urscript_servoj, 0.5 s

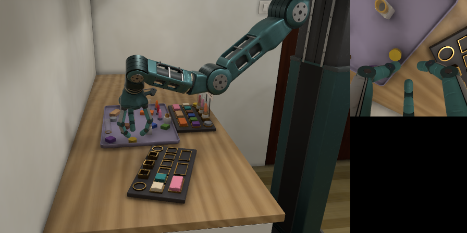R joints -1 47 63 -42 -107 -100, 607 -66 66, 0 0 -100, 6 100 0, 37, tips 0 -27 152, 23 14 152, -23 13 152. Torso joints 598. Base. Camera 851 878 510, -36 -86 -37, -93 38 2
servoj([-0.0095, 0.8116, 1.0952, -0.7371, -1.8692, -1.7382])
rq_move(191)
set_thumb([0.000, -0.027, 0.152])
set_index([0.023, 0.014, 0.152])
set_middle([-0.023, 0.013, 0.152])
set_torso([0.598])
set_base([0.000, 0.000, 0.0000])

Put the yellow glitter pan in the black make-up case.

servoj([0.0624, 0.8306, 1.0028, -0.7313, -1.8432, -1.6551])
rq_move(192)
set_thumb([0.000, -0.026, 0.152])
set_index([0.023, 0.013, 0.152])
set_base([0.000, 0.000, -0.0002])
